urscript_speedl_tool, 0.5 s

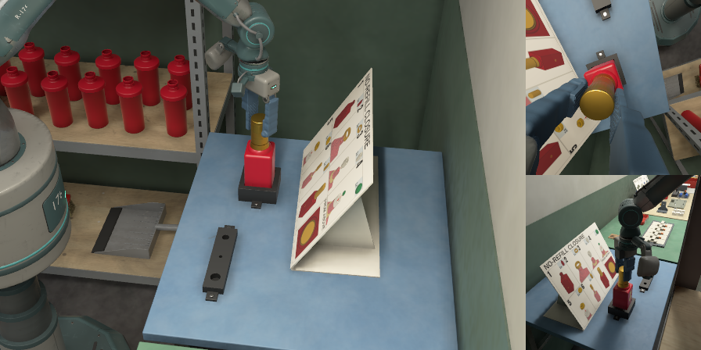R -19 965 1342, -1 100 -1, -71 0 70, 39. Base. Camera 1955, 0 64 77, 100 0 0

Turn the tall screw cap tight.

speedl(in_tool([-0.034, -0.019, 0.001, 0.01, 0.00, 2.13]), a=5)
rq_move(168)
set_base([0.000, 0.000, 0.000])
